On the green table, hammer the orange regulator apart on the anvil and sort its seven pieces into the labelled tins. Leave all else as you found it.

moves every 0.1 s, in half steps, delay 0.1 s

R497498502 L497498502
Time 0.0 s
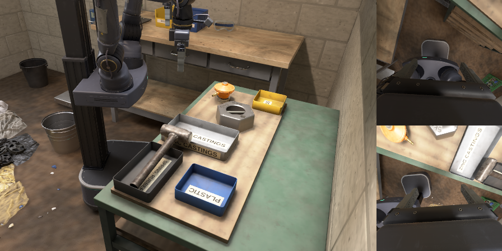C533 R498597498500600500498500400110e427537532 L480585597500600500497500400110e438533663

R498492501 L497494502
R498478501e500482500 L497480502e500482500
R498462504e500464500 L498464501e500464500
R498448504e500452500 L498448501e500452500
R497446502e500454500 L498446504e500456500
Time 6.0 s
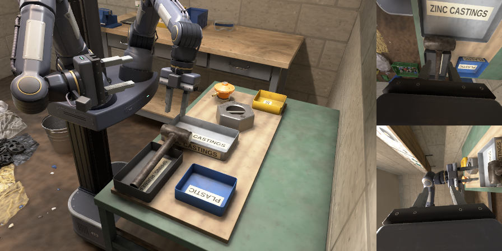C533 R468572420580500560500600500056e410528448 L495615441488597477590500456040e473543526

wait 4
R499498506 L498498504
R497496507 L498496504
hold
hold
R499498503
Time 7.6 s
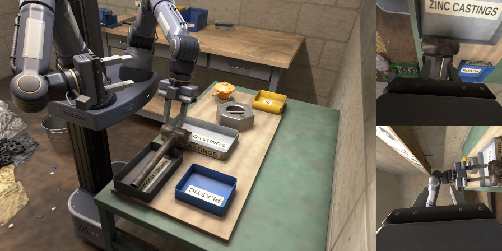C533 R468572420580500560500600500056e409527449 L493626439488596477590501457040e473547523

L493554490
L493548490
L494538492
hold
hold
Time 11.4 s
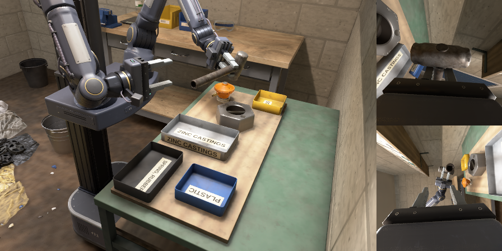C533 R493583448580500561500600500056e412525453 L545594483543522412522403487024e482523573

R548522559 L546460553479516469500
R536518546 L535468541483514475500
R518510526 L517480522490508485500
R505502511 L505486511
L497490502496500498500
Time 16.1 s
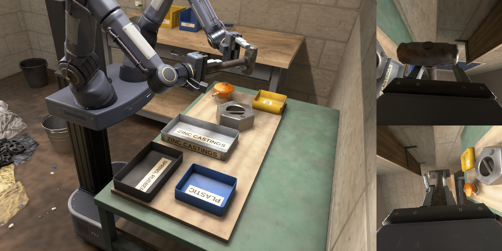C533 R529589477574507566494600496025e433529455 L554587493535500406501400501070e492527578

L494504519
L482502548
L471502575506500498534
L465504587512504499500
R498488501 L472512572528510503500
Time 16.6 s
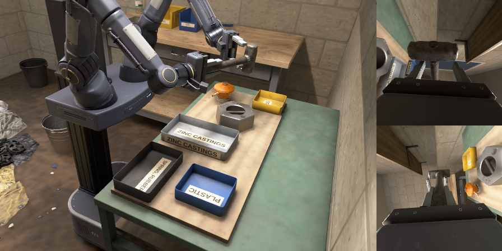C533 R529589477574506567495600497025e433529454 L551587501535501406500400499070e489525584

L481520547551518504500
L489524522567522503500e454482514
L497526517572522502500e463484484
R493486490513498487500 L498524516570522503500e476490465
R485482471516496482500 L498524516567522503500e488494455
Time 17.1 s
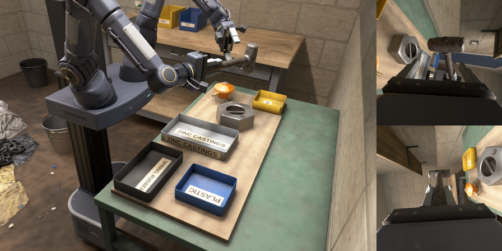C533 R529588477574506567495600497025e433529454 L547592513520542411499410457104e478520591

R481480455521494478500 L498524518561520504500e490496425
R478478450521494478500 L497520517556516503500e482500384
R478478450521494478500 L496514515550514502500e476508362
R478476450520494477500 L496510515544516501500e478520365
R475474442525492473500 L496516519553518503500e489538360
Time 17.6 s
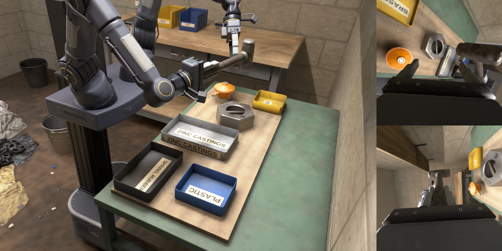C533 R525586466571493571504600506025e435533449 L548597517507581442491443419104e473520570

R472470430527492472500 L500522524563522503500e498558359
R471470433526494475500 L502534528564526509500e518576367
R477476448523494477500 L504546534560530517500e542592380
R485480474 L504564541550536531500e570608400
R494486492514498488500 L505578543539538543500e593610434
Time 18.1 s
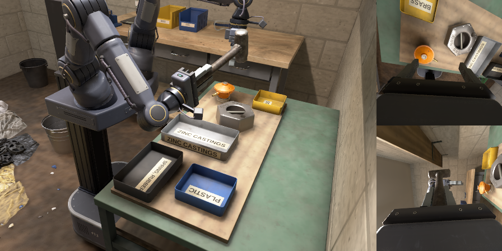C533 R519582449563473573518596521025e438542440 L548604522494599490474488404104e474535536

L504576538528534544500
L503562532522526536500
L500538522513516523500
L500516510506508508500
L499502506
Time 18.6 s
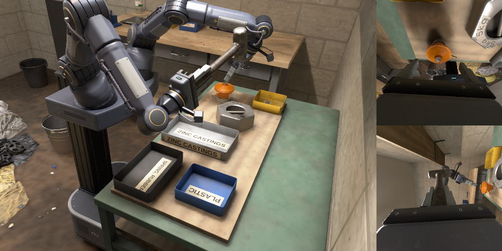C533 R519582448562471573519596522025e438543439 L549621530464591520451500413104e493556527

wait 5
R499488506
hold
R499488506
R499488506
hold
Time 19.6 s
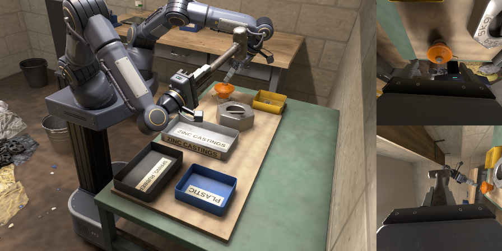C533 R519582448562471573519596523025e438543439 L550621531464591521450500414104e493556527

L497500502
L490520507
L479542512499502503500
L474554515
L476550514
L479544512
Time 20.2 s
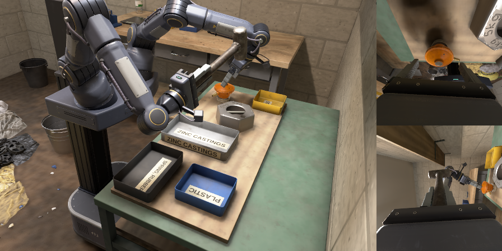C533 R519582448562471573519596523025e438542439 L547628532463590521449499414104e492558525

L482538512
L487526509
L493512504
hold
L499498503500500500460
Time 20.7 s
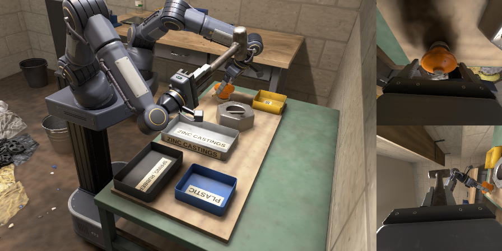C533 R519582448562471573519596523025e438542439 L543637534463590521449499414104e490559522

L498498504500500500460
L498498504500500500460
hold
L499498503499500498460
L499498503499500498490
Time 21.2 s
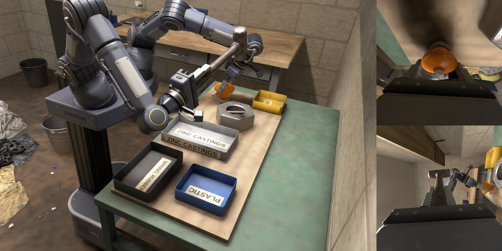C533 R519582448562471573519596523025e438542439 L543637534463590522449499414084e490559522

L499498503500500500490
L499498503500500500490
hold
hold
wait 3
L498466501
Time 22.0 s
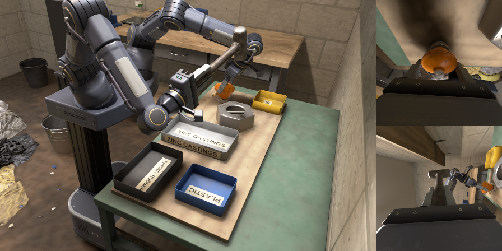C533 R519582448562471573519596523025e438542439 L543637534463590521449499414084e490559522

L498432501
L500408493497502495500
L502410482492502491500
L506434467479504483500
L512462453469504475500
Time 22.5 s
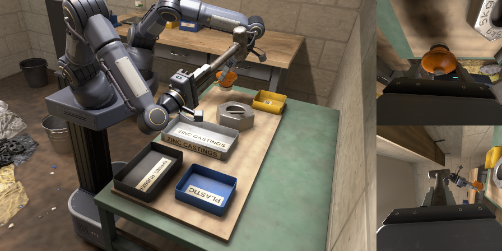C533 R519581448562471573519596522025e438542439 L544620531468593518448498415084e486552525

L513484448463506470500
L513492441461506468500e459458518
L513494441461506468500e462462519
L513494438461506468500e465468519
L514494439463506467500e466472518
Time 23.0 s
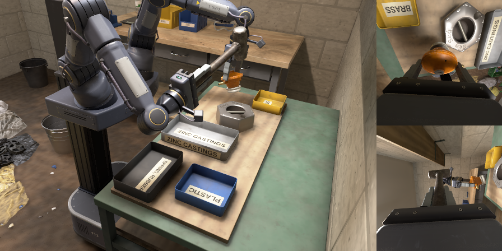C533 R519581448562471573519596523025e438542439 L547617516493599487441486420084e476541529

L513492441463506467500
L513490441461506468500
L513490438461506468500
L513490438461506468500
L511488442461506468500
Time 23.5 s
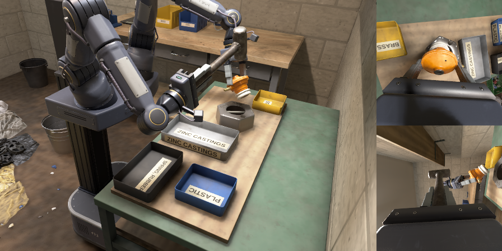C533 R519581448562471573519596523025e438543439 L551616500519588455432479430084e468534535

L511486442460506467500
L511486444461506468500
L509488453468504474500
L505490465477504480500
L502492482487502487500
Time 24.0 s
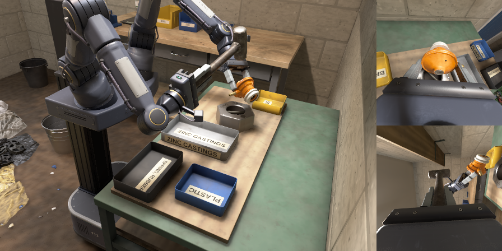C533 R519582448562471573519596523025e438543439 L554613485536562431424477440084e472529544

L501494494
L498496501496500498500
hold
hold
hold
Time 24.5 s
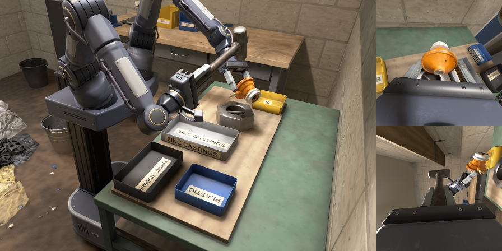C533 R519582448562471573519596523025e438543439 L554613483538558428422478441084e473530544

L498526501496500498500
L498554501493500497500e524530464
L497566502492498496500e527538455
L497552502493500497500e520534462
L495538503496500498500
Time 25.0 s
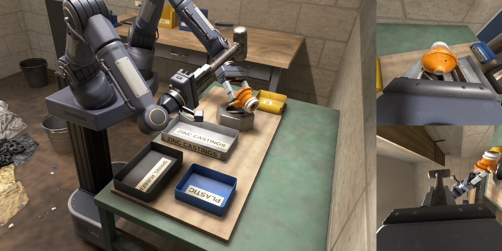C533 R519582448562471573519596523025e438543439 L554623483539554426422477442084e477534539

L498528504497500499500
L497514502
hold
hold
R526486482514500493500
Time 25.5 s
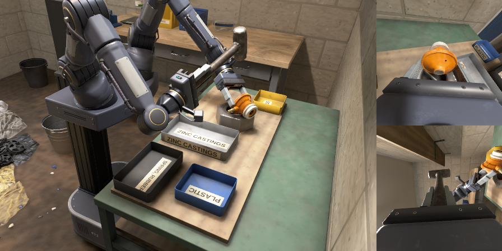C533 R519582448562471573519596523025e438543439 L554628483540553425422476442084e479538535

R555480460520500494500
R571478444523502494500
R564480452523500494500
R539482471
R517510496507500496500
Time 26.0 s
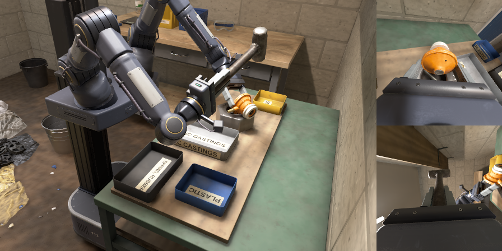C533 R532580437563466570516594531025e445551435 L554629483539553425422476442084e479538535

R514636524473498521500e549546498 L498498504
R521742539448494545500e575566507
R517648529470496527500e549544505
R504430507521502478500e493502493
R484324487542502462500e462474487
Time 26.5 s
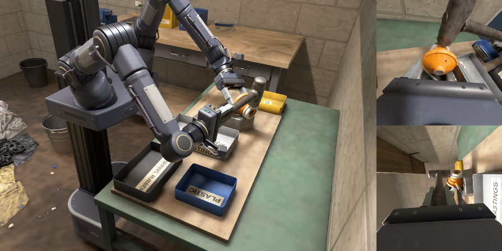C533 R536609441565496575496600509025e455559436 L554629483539553425422476442084e479538535

R478318479549504455500e463484481
R492522498505500497500e513528487
R513706523457496539500e560558503
R518648526468496531500
R504426509520500479500
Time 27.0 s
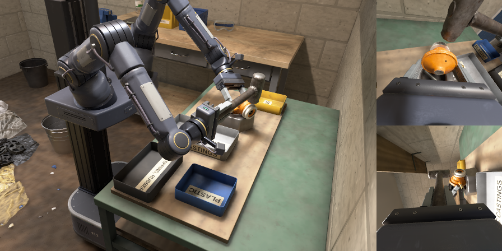C533 R536610440566498575495600507025e453558436 L554629483539553425422476442083e479539535

R485324488543502461500
R478320479551504454500
R493522497507500496500e514530488
R513704523457496539500e559554506
R518648526468496531500
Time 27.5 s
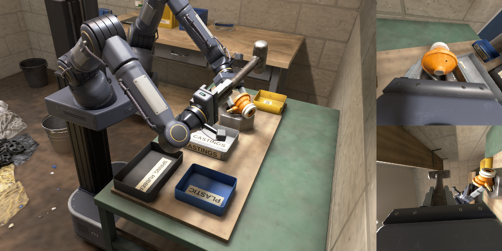C533 R534597439565481574506598519025e449555434 L554628483539553425422476442083e479538535

R504428509520500479500
R485326488542502459500
R477326480549504455500
R493524497503500498500e515528490
R514704524457496539500e562556506
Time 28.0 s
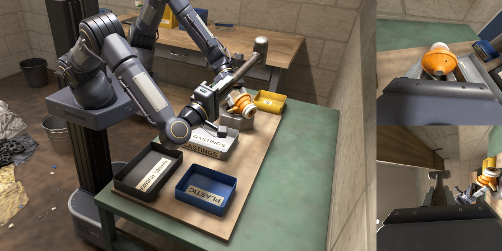C533 R533584438563469571515595528025e448554434 L554628483540553425422476442083e479538535

R519648528468496531500e546538507
R504436509518500480500e497500495
R484328487545504460500e464478486
R474300476556504450500e458482480
R479380480541502467500e479500483
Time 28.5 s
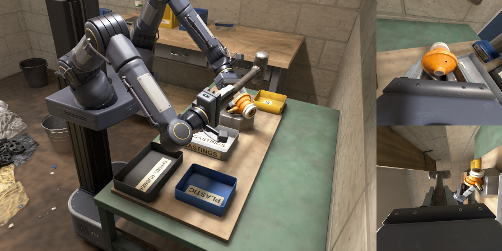C533 R535588439564475572511597523025e450554436 L554629483540553425422476442083e479538535

R492450491
hold
hold
hold
R509638528472500519500
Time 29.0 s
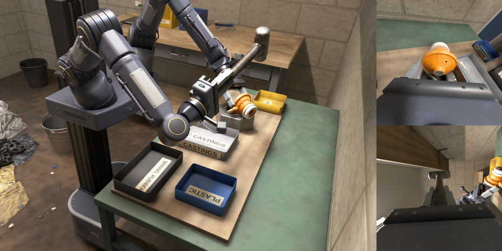C533 R533579436563466570516594531025e446552435 L554629483539553425422476442083e479538535

R516752542444500543500e567558506
R513664530467500530500
R506428505521502478500
R490326482543502461500
R483324475551502454500
